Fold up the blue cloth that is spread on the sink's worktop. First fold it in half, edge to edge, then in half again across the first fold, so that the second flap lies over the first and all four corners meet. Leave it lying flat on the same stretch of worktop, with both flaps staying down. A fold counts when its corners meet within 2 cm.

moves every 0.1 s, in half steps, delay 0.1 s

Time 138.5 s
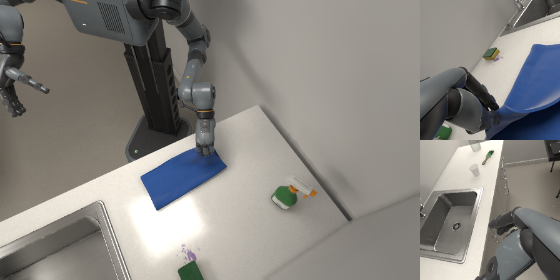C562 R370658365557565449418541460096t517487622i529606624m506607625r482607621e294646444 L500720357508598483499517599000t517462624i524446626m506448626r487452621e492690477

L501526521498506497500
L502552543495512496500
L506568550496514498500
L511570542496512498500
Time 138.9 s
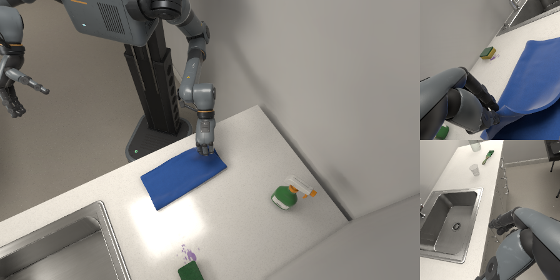C562 R370658364557565449418541460096t517487622i529606624m506607625r482607621e294646444 L500726361509598481504518598000t518462624i524446626m506448626r487452621e491687482

L513560530496510498500
L510544517497506499500
L507522508
L501506502
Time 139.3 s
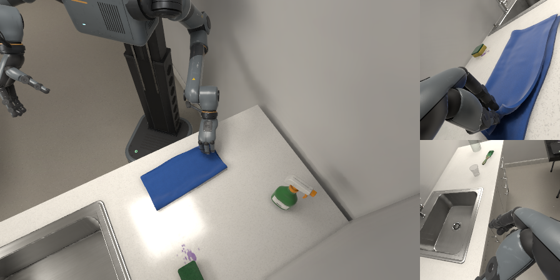C562 R370658365557565449418541460096t517487622i529606624m506607625r482607621e294646444 L503738367509597478511521597000t518462624i524445626m506448626r487452621e492683489

hold
hold
hold
L504486502
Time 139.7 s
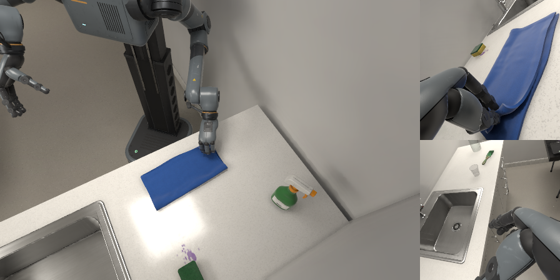C562 R370658365557565449418541460096t517487622i529606624m506607625r482607621e294646444 L503739368509597478511521597000t518462624i524445626m506448626r487452621e492683489

L506472503
L508480505
L508496505
L505514504
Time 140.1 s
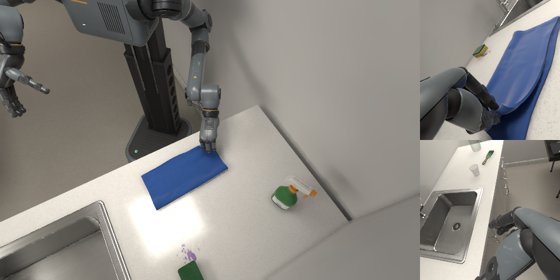C562 R370658364557565449418541460096t517487622i529606624m506607625r482607621e294646444 L504735368509597478511521597000t518462624i524445626m506448626r487452621e494681490

L503524501
L500520500
hold
hold
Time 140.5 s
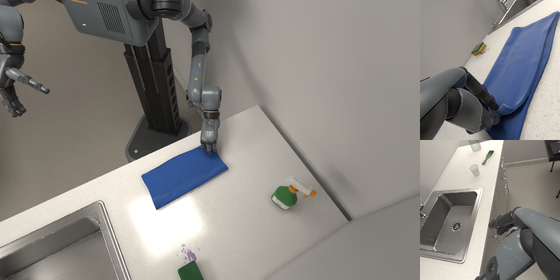C562 R370658364557565449418541460096t517487622i529606624m506607625r482607621e294646444 L504739369509597478511521597000t518462624i524445626m506448626r487452621e494681490

hold
L500500500506508490500t504466483i498520490m500511494r500497501
L499500498512514481500t501489494i500502497m500495498r499488501
L497500499515516477500t499516500i502479501m500474501r497472501
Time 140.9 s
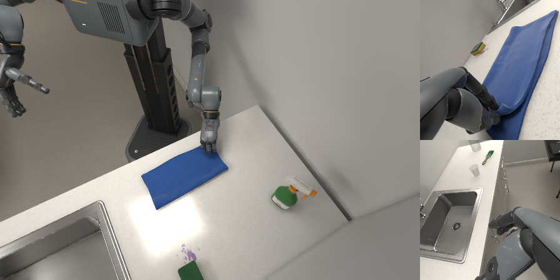C562 R370658365557565449418541460096t517487622i529606624m506607625r482607621e294646444 L504739369511597479514519597000t518462624i524445626m506448626r487452621e494681489

L498502504515516477500t499527500i502478499m500474499r497471500
L498500508514518476500t499530500i502477499m500477499
L499500514513516478500t500516499m500490498r499490499
L502500531508510486500t500505500i500495500
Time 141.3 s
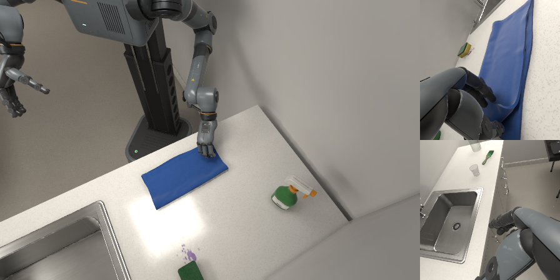C562 R370658364557565449418541460096t517487622i529606624m506607625r482607621e294646444 L505739370526596487528505596044t517483624i526424625m506422625r485422622e499681487

L504498546
L506500557
L507498559t500499500
L507488551
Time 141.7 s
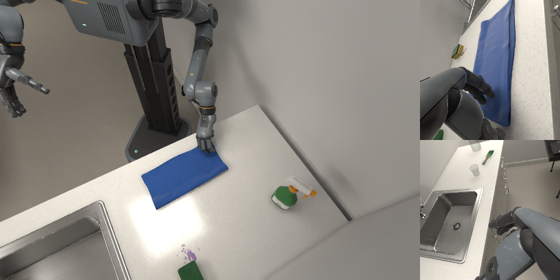C562 R370658364557565449418541460096t517487622i529606624m506607625r482607621e294646444 L506739379532594489532500595053t517488624i527419625m506418624r484419621e499675493

L504474537
L495456512501502502500
L483440487501504502500
L467444457500508500500
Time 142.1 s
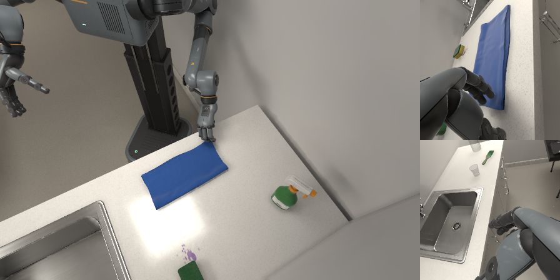C562 R370658365557565449418541460096t517487622i529606624m506607625r482607621e294646444 L506733387531594489533500594053t517488624i527419625m506418624r484419621e499667500

L453460432498512501500
L443476420497516502500
L439488420497520502500
L435494422498522504500
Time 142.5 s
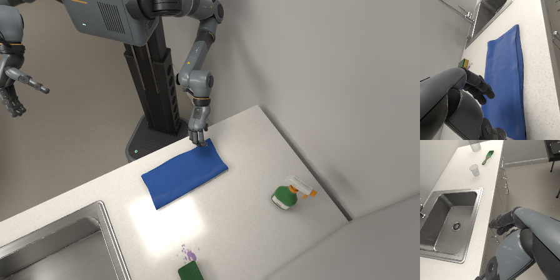C562 R370658365557565449418541460096t517487622i529606624m506607625r482607621e294646444 L497724374529594485541502591053t517488624i527419625m506418624r484419621e506673490

L433496426496524505500
L431498427493528504500
L429500428493530504500
L428500429494530506500
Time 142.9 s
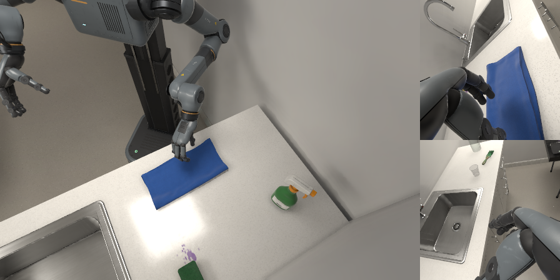C562 R370658365557565449418541460096t517487622i529606624m506607625r482607621e294646444 L482723357524594477557505582053t517488624i527419625m506418624r484419621e512681472

L429502431494530506500e508520412
L427506432493532504500
L428510433493532504500
L437512440494530506500
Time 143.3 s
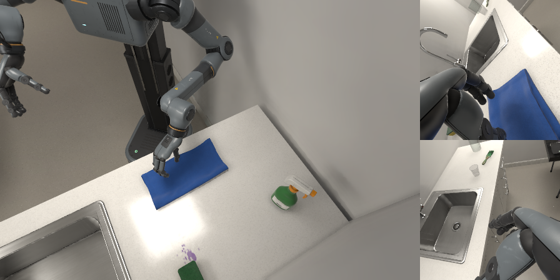C562 R370658364557565449418541460096t517487622i529606624m506607625r482607621e294646444 L466724342515594469574510567053t517488624i527419625m506418624r484418621e515685452

L446514448496528505500
L459514462496522505500
L472512472498514504500
L487508487
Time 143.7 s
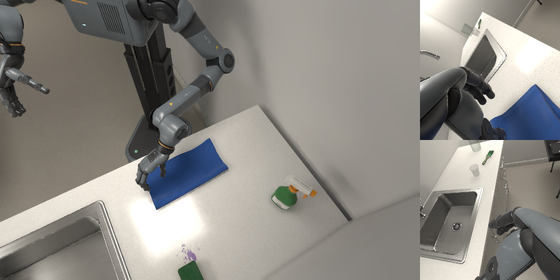C562 R370658364557565449418541460096t517487622i529606624m506607625r482607621e294646444 L454727330506593464585514551053t517488624i527419625m506418624r484418621e515684436

L496502498498502501500
hold
hold
hold
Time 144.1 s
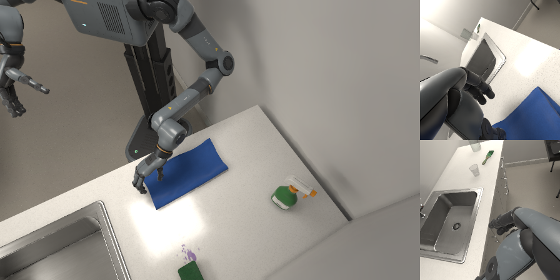C562 R370658365557565449418541460096t517487622i529606624m506607625r482607621e294646444 L452728328504593463586515548053t517488624i527419625m506418624r484418621e515684434

hold
Le485512506
Le465530516
Le449540521
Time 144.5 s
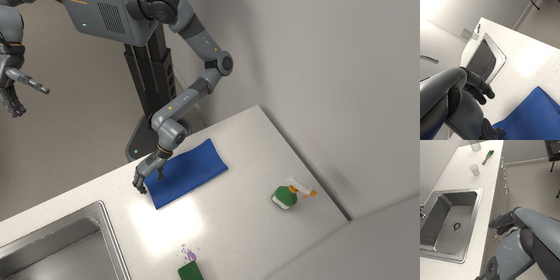C562 R370658364557565449418541460096t517487622i529606624m506607625r482607621e294646444 L452728328504593463586515548053t517488624i527419625m506418624r484418621e514685434

Le442542520
Le437538519
Le433534516
L501500497e431532513
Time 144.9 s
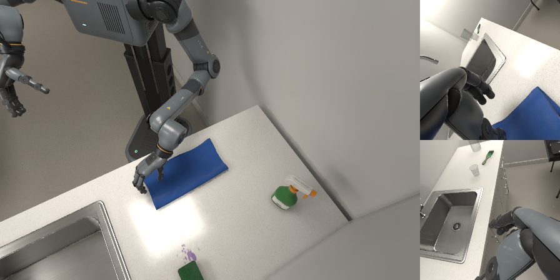C562 R370658365557565449418541460096t517487622i529606624m506607625r482607621e294646444 L452728328504593463586515548053t517488624i527419625m506418624r484418621e502694439

L502500499e449522507
Le477510504
hold
hold
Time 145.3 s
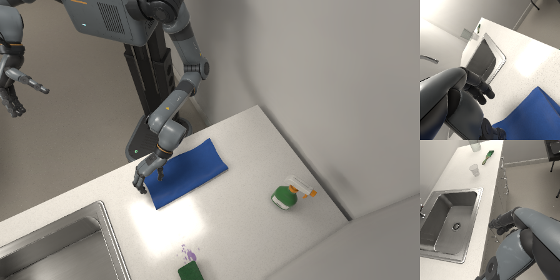C562 R370658365557565449418541460096t517487622i529606624m506607625r482607621e294646444 L452728328504593463586515548053t517488624i527419625m506418624r484418621e492698441

L500502500
L500514500500500493500
L497528499504500486500
L497542499504500484500
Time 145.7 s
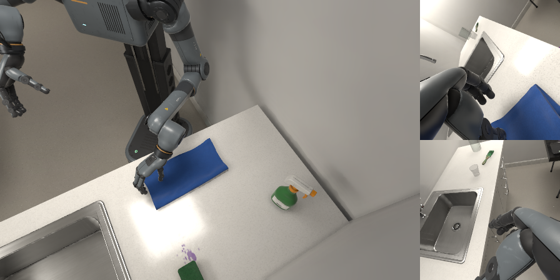C562 R370658365557565449418541460096t517487622i529606624m506607625r482607621e294646444 L452730328507593464587512548053t517488624i527419625m506418624r484418621e491698441

L497550499504502484500
L497546499503502489500
L500536500501500495500
L501524502
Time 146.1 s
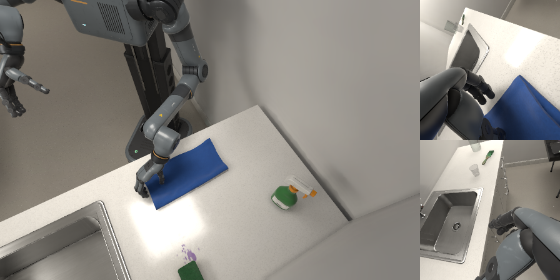C562 R370658364557565449418541460096t517487622i529606624m506607625r482607621e294646444 L452739328516593466588502547053t517488624i527419625m506418624r484418621e490699439

L501514502499500498500
hold
L500504500
hold
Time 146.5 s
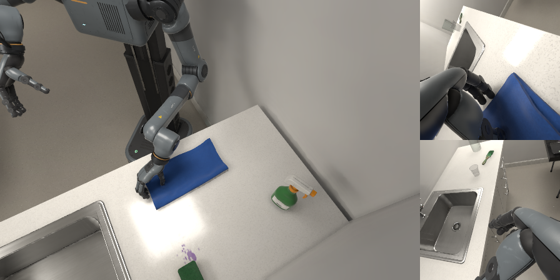C562 R370658365557565449418541460096t517487622i529606624m506607625r482607621e294646444 L452742328517592466588501548052t516487623i527419625m506418624r484418621e490699439

hold
L503504501t500497500i500503499m500502500r500503500
L505504501t500495500i500505500m500505500r500505500
L506504503r500505500
L506504503t501496500i500505500m500504500r500505500
L506504503t501496500i500505500m500504500r500506500
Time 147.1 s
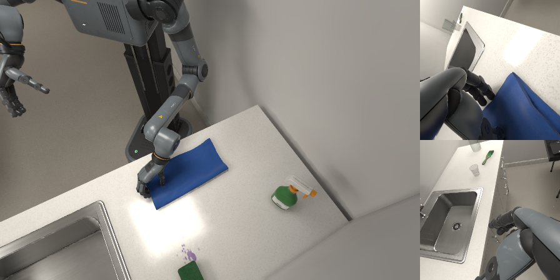C562 R370658365557565449418541460096t517487622i529606624m506607625r482607621e294646444 L453742329517592466588502548046t516485623i526422625m506422624r485423621e490699439

L508504502t501496500i500505500m500504500r500506500
L506504503t501496500i500505500m500504500r501506500
L506504503t501496500i499505500m500504500r501506500
L506504503t501496500i499506499m500504500r501506500
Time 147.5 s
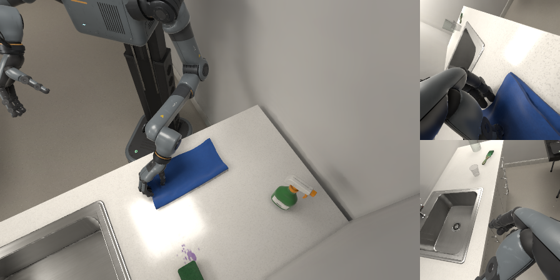C562 R370658365557565449418541460096t517487622i529606624m506607625r482607621e294646444 L454742329517592466588502548038t516480623i526426625m506427624r485430621e491699440

L506504503t501496500i499506499m500504500r501506500
L506504503t501496500i500505500m500504500r501506500
L505504501t501497500m500504500r501506500
L505504501t501497500i500503500m500504500r501506500
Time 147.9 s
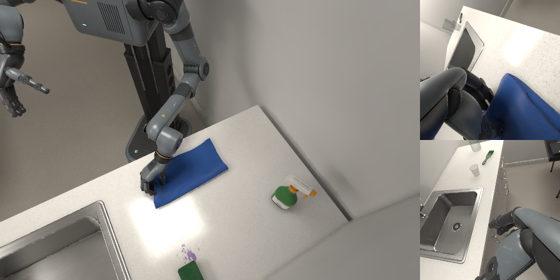C562 R370658365557565449418541460096t517487622i529606624m506607625r482607621e294646444 L455742330517592466588502548027t516476623i525432624m506432624r486437621e491699441

L506504503t500496500i500505500m500504500r501506499
L506504503m500504500r501506499
L506504503t500497500i500505500m500504500r501506500
Lt501496501i499506500m500504501
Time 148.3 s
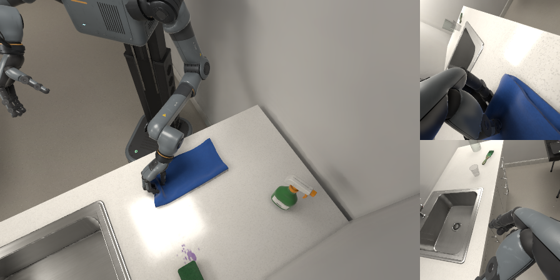C562 R370658365557565449418541460096t517487622i529606624m506607625r482607621e294646444 L456742330517592466588502548019t516472623i525436625m506437624r487444621e492698441

L505504501m500504500r500505500
L505504501t501496500i499506499m500505500r500505500
L505504501t501494500i499507500m500506500
L505504501t500494500
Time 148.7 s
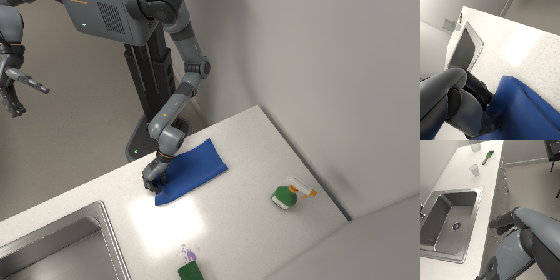C562 R370658365557565449418541460096t517487622i529606624m506607625r482607621e294646444 L457742331517592466588502548011t516468624i525440625m506441625r487450621e492698442

L505504501t500494499i499507499m500506499
L505506501t501497499i499510498m500507499
L506504503t501497499i500506498m500508499
L510494506501500502500e500500507
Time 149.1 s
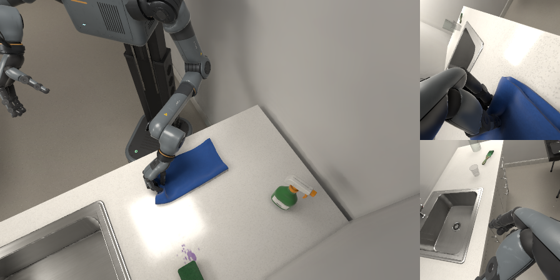C562 R370658365557565449418541460096t517487622i529606624m506607625r482607621e294646444 L457742331517592465588502548007t516468624i524444626m506445626r487452621e493698442

L515482510502498503500t501487497i499509497m500504497
L523468515500498504500t503471490i499515494m500508495
L530456519499498505500t505459482i498522490m500511493
L540444525498498508500t506457479i498524488m500513493
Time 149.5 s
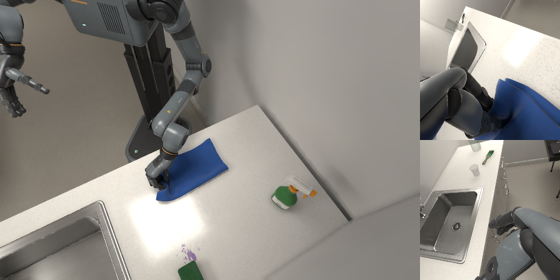C562 R370658364557565449418541460096t517487622i529606624m506607625r482607621e294646444 L460738333515593466587503548004t516469625i524448625m506447626r487452621e494698445

L551438530499498510500
L558440535499498510500
L563444539499498510500
L568456544499498510500e524478549
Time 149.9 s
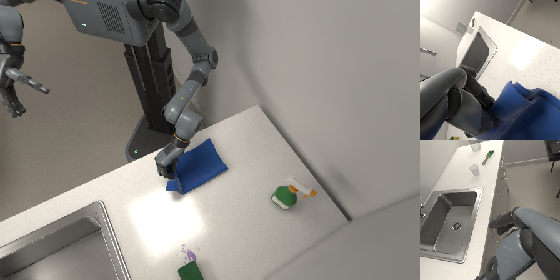C562 R370658365557565449418541460096t517487622i529606624m506607625r482607621e294646444 L470726339510593465586510550002t516466624i524447626m506447626r487452621e501694452

L571470546500498507500e517478553
L574490547500498507500
L570506544500498507500
L544508527
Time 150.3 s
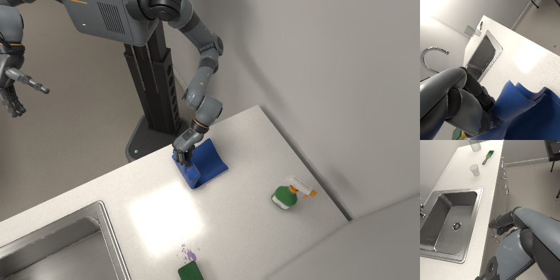C562 R370658365557565449418541460096t517487622i529606624m506607625r482607621e294646444 L485719349504593464585516551002t515466624i524447626m506447626r487452621e506689464

L517504509
Lt507460480
hold
hold
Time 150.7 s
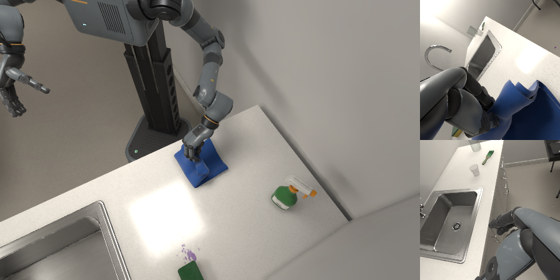C562 R370658365557565449418541460096t517487622i529606624m506607625r482607621e294646444 L491720352503593464584517552002t515466624i524447626m506447626r487453621e507687468

hold
hold
hold
hold
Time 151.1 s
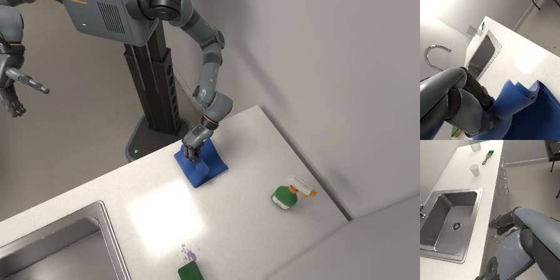C562 R370658365557565449418541460096t517487622i529606624m506607625r482607621e294646444 L491720352503593464584517552002t515465624i524447626m506447626r487453621e507687468

hold
hold
hold
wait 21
L524520516499500503500
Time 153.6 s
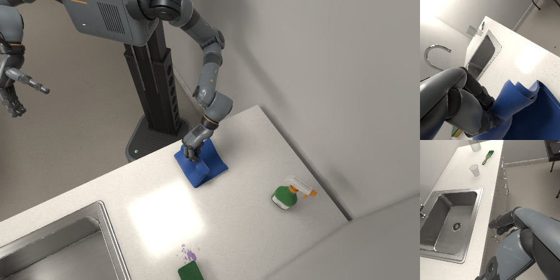C562 R370658365557565449418541460096t517487622i529606624m506607625r482607621e294646444 L491720352503593464584517552002t515465624i524447626m506447626r487453621e507687468

L545542529500498504500
L548556530500498504500
L538560524499500503500
L523554515499500503500
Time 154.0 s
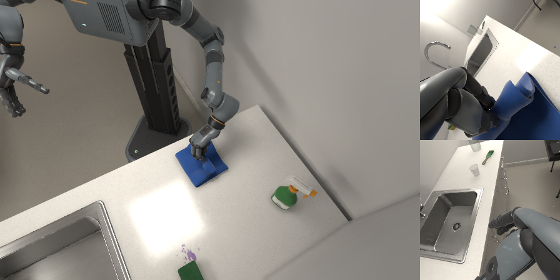C562 R370658365557565449418541460096t517487622i529606624m506607625r482607621e294646444 L498728357501593464583519552002t515465624i524447626m506447626r487453621e506685472

L511538507
L502518503
hold
L500500500
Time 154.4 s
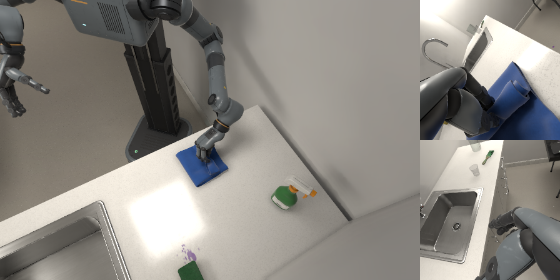C562 R370658364557565449418541460096t517487622i529606624m506607625r482607621e294646444 L501736359500593464583521552002t515465624i524447626m506447626r487453621e505686473

hold
hold
L497500499503500489500t506461481i498525488
L496498498507498477500t504474489i499513494m500504496r499492501
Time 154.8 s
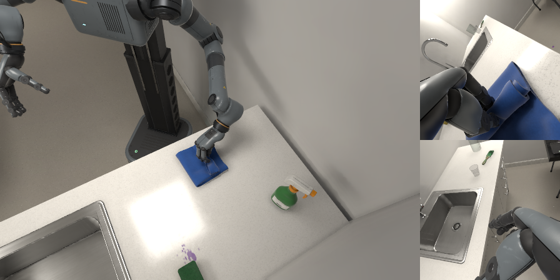C562 R370658365557565449418541460096t517487622i529606624m506607625r482607621e294646444 L501736359500593464583521552002t515465624i524447626m506447626r487453621e505686473

L497496499510498473500t502500498i501490501m500486499r498476502
L499496503508500474500t501520500i502478500m500472500r497467501e499502498
L506498506504500484500t501525500i502474498m500477499r498477500
L514498508t501524500i502478497m500484499r499491498
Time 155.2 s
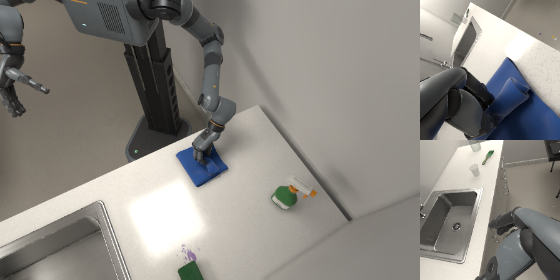C562 R370658365557565449418541460096t517487622i529606624m506607625r482607621e294646444 L501736359517594469585503553016t516468623i525437626m506434625r486432623e506685472

L531500521t500510500i501490499m500495499r500496498
L550500533t500502500i500498500
L560500539t500498500
L559498537
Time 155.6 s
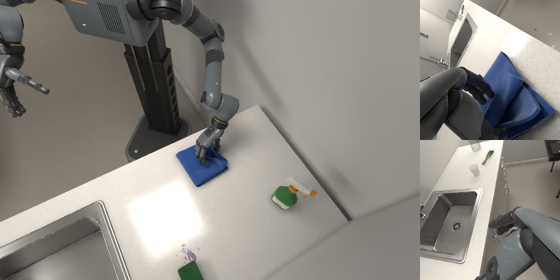C562 R370658364557565449418541460096t517487622i529606624m506607625r482607621e294646444 L508736363519593470584500554055t517489624i527418625m506419624r484420621e507683475

L549488532i500501500
L538472524
L526448517
L518430510
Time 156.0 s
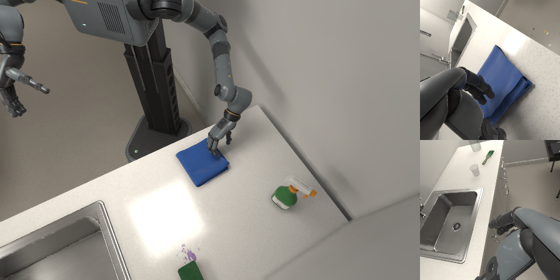C562 R370658365557565449418541460096t517487622i529606624m506607625r482607621e294646444 L519733370519593469584500554053t517488623i527419625m506419624r484419621e509678480

L510422506
L506424503
L503440501
L500458500
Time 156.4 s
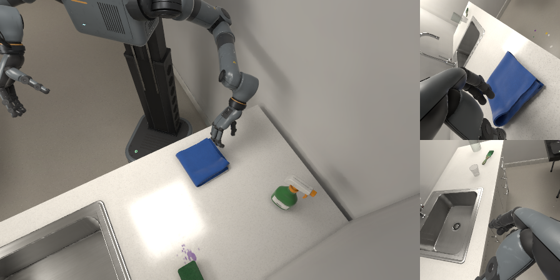C562 R370658365557565449418541460096t517487622i529606624m506607625r482607621e294646444 L521717372519593469584500554052t517488623i527419625m506419624r484419621e513673483

L500478500
hold
hold
hold
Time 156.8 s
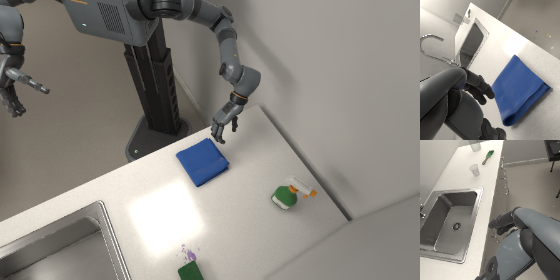C562 R370658365557565449418541460096t517487622i529606624m506607625r482607621e294646444 L521711372519593470584500554052t517488623i527419625m506419624r484419621e514672483

hold
hold
hold
hold
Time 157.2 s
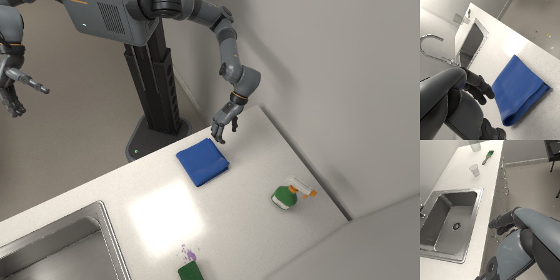C562 R370658365557565449418541460096t517487622i529606624m506607625r482607621e294646444 L521711372519593470584500554052t517488623i527419625m506419624r484419621e514672483

hold
hold
hold
hold
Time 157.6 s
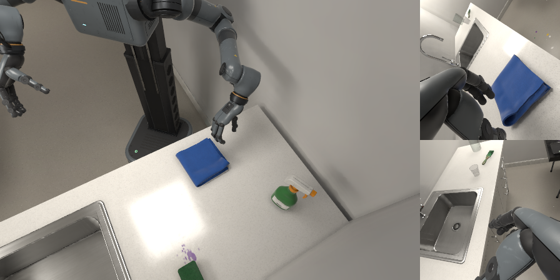C562 R370658365557565449418541460096t517487622i529606624m506607625r482607621e294646444 L521711372519593470584500554052t517488623i527419625m506419624r484419621e514672483

done
